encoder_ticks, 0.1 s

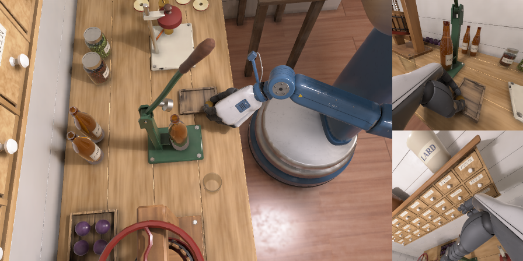R joints 66 40 -21 125 -114 83 -70, 666 -110 778, 22 92 -33, 95 -28 -14, 136, tips 21 -15 175, 30 148 177, 6 149 178, -18 150 173, -40 147 146. L joints -18 12 -22 120 -24 -54 91, 563 126 31, 45 -45 -77, -71 -71 0, 6, tips 22 -47 176, 22 -86 178, 9 -62 106, -14 -57 94, -30 -55 84. Torso joints 586. Camera 618 624 1046, 1 -36 -93, -100 8 -4
2801,2506,1813,3470,753,2996,1250,136,21,-15,175,30,148,177,6,149,178,-18,150,173,-40,147,146,1840,2190,1803,3417,1769,1432,3086,6,22,-47,176,22,-86,178,9,-62,106,-14,-57,94,-30,-55,84,586

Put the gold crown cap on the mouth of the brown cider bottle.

2801,2506,1813,3470,753,2996,1250,136,21,-15,175,30,148,177,6,149,178,-18,150,173,-40,147,146,1840,2190,1803,3417,1770,1432,3086,4,21,-49,176,22,-82,178,9,-62,106,-14,-57,94,-29,-55,84,586
